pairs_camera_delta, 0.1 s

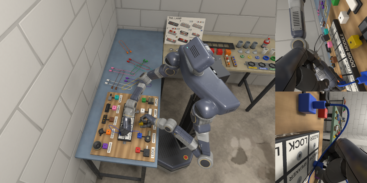R -127 315 1314, -67 66 34, 43 72 -55, 0, tips 16 37 122, 16 61 124, 7 43 71, -10 40 64, -21 40 57. L 25 235 1254, -78 51 37, 27 80 -54, 13, tips 15 -28 125, 16 -67 126, 6 -44 74, -10 -40 66, -22 -39 60. Base. Camera 1289, 0 -61 -79

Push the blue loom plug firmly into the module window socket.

R: position x=-1 y=-1 z=+1 rotation rx=+0.0 ry=+0.0 rz=+0.1 thumb thumb_x=+1 thumb_y=+7 thumb_z=-2 index index_x=+2 index_y=-10 index_z=-3 middle middle_x=+0 middle_y=+0 middle_z=-3 ring ring_x=+0 ring_y=+0 ring_z=-3 little little_x=+1 little_y=+0 little_z=-1 | L: position x=+0 y=+0 z=+0 grip=-1 thumb thumb_x=+0 thumb_y=+0 thumb_z=+0 index index_x=+0 index_y=+0 index_z=+0 middle middle_x=+0 middle_y=+0 middle_z=+0 ring ring_x=+0 ring_y=+0 ring_z=+0 little little_x=+1 little_y=-1 little_z=-1 | base forward=+0 left=+0 turn_left=+0.0
